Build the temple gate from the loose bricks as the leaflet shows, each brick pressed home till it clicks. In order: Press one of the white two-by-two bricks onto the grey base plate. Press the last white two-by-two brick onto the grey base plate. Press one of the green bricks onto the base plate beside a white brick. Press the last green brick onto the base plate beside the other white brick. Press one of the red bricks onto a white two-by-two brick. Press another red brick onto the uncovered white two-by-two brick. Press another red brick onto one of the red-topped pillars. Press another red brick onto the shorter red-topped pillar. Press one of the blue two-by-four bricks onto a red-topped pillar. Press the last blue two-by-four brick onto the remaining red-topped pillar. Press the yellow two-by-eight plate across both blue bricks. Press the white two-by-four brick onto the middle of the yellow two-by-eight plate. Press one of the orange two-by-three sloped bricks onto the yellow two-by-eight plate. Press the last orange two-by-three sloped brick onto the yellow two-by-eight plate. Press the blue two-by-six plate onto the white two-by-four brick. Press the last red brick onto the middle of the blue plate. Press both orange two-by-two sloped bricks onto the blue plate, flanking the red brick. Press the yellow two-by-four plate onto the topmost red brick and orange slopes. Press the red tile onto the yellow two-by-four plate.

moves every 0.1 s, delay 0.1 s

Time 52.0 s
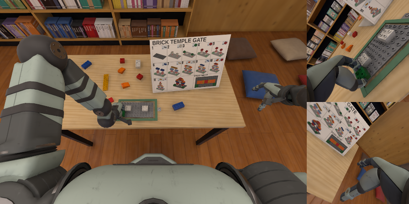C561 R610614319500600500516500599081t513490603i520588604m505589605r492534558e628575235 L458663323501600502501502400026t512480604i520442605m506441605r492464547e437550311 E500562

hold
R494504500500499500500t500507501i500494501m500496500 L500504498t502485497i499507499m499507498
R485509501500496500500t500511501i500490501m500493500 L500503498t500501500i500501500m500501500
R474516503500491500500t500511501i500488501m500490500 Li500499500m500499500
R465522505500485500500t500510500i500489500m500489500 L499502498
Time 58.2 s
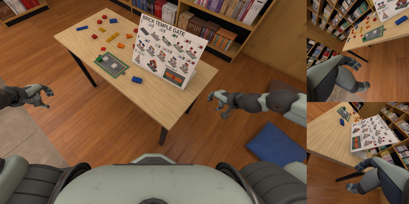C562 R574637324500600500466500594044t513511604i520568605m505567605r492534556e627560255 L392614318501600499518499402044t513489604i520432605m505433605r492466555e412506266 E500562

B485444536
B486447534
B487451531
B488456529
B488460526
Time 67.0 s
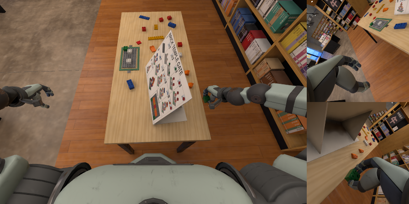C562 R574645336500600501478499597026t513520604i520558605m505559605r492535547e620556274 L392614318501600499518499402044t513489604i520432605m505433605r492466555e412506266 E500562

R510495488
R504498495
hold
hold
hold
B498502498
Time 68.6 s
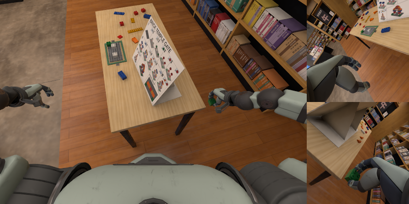C562 R578643331500600501479499598026t513520604i520558605m505559605r492536547e624558264 L392614318501600499518499402044t513489604i520432605m505433605r492466555e412506266 E500562

B456540446
B461535451
B467529459
B474522469
B482515479
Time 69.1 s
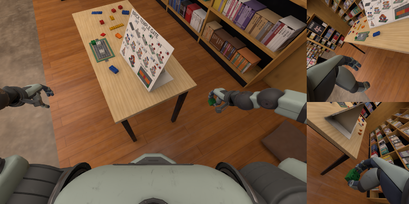C561 R578643332500600501479499598026t513520604i520558605m505559605r492536547e625558264 L392614318501600499518499402044t513489604i520432605m505433605r492466555e412506267 E500562

B491507489
B498503496
B501504498
B501508495
B501512492
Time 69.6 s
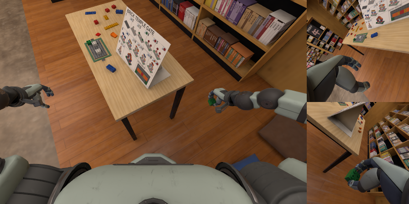C562 R577643331500600501479499598026t513520604i520558605m505559605r492536547e624557263 L392614318501600499518499402044t513489604i520432605m505433605r492466555e411506266 E500562

B502517489
B502521487
B502524484
B503528482
B503531479
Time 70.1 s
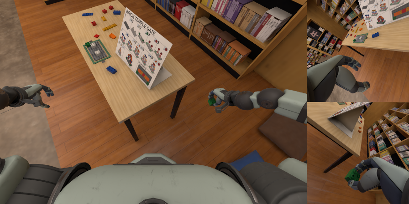C562 R578643331500600500479499598026t513520604i520558605m505559605r492536547e624557263 L392614318501600499518499402044t513489604i520432605m505433605r492466555e412506266 E500562

B503535477
B504538474
B505542472
B505545470
B505549468
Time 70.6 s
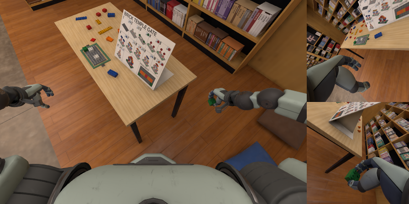C562 R578643331500600501479499598026t513520604i520558605m505559605r492536547e624558264 L392614318501600499518499402044t513489604i520432605m505433605r492466555e412506266 E500562

B506551466
B507554465
Rt501525492 B507557463
B507560461
B507562459
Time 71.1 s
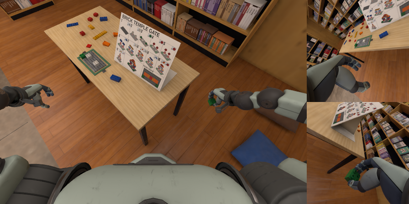C562 R578643331500600501479499598026t513520604i520558605m505559605r492536547e624557264 L392614318501600499518499402044t513489604i520432605m505433605r492466555e412506266 E500562

B508563457
B508565456
B508567455
B508570454
B509571453
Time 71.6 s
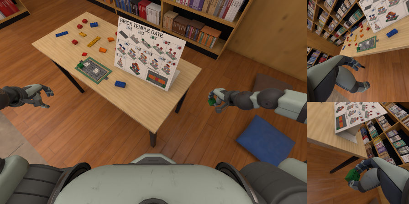C562 R578643331500600501479499598026t512520604i520558605m505559605r492536547e624558264 L392614318501600499518499402044t513489604i520432605m505433605r492466555e412506266 E500562

B509572453
B510573452
Rt503525492 B510574451
B510574451
B509574451
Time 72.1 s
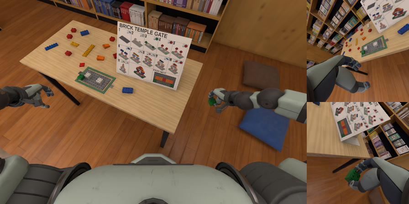C562 R578643331500600501479499598026t512520604i520558605m505559605r492536547e624558264 L392614318501600499518499402044t513489604i520432605m505433605r492466555e412506266 E500562

B509574450
B510575450
B510575451
B509574451
B509573451
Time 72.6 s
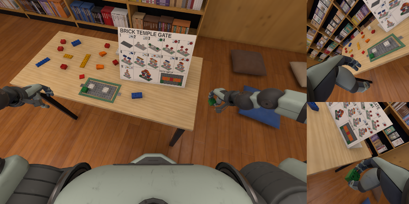C561 R578643331500600501479499598026t512520604i520558605m505559605r492536547e624558264 L392614318501600499518499402044t513489604i520432605m505433605r492466555e412506266 E500562

B509572452
Rt504525491 B509571453
B509570454
B509569454
B508567455
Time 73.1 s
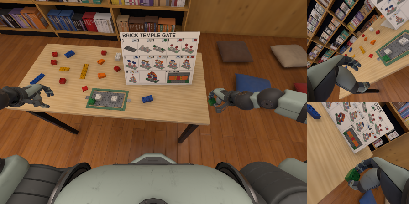C562 R578643331500600501479499598026t513520604i520558605m505559605r492536547e624558264 L392614318501600499518499402044t513489604i520432605m505433605r492466555e412506266 E500562

B508565457
B508562459
B507560460
B507558461
B507556463
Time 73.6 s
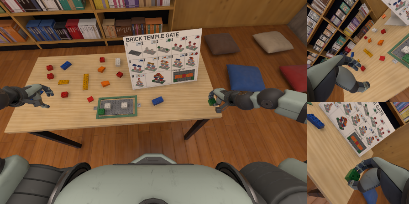C562 R578643331500600501479499598026t513520604i520559605m505559605r492536547e624557264 L392614318501600499518499402044t513489604i520432605m505433605r492466555e412506266 E500562

B506553465
B505550467
B505547469
B505543471
B504540474
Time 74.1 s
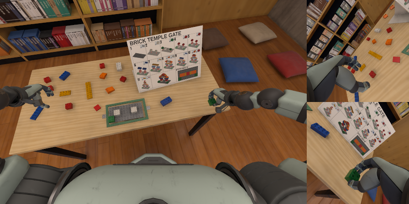C562 R578643331500600501479499598026t513520604i520559605m505559605r492536547e624557264 L392614318501600499518499402044t513489604i520432605m505433605r492466555e412506266 E500562

B504537476
B504534478
B503530480
B502526483
B502522485
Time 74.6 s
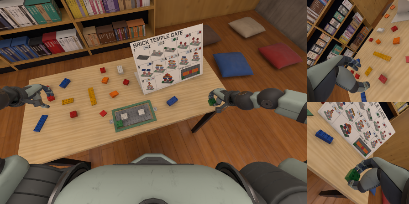C562 R578643331500600501479500598026t513520604i520559605m505559605r492536547e625557264 L392614318501600499518499402044t513489604i520432605m505433605r492466555e412506266 E500562

B502518488
B501514490
B501510493
B501507496
hold
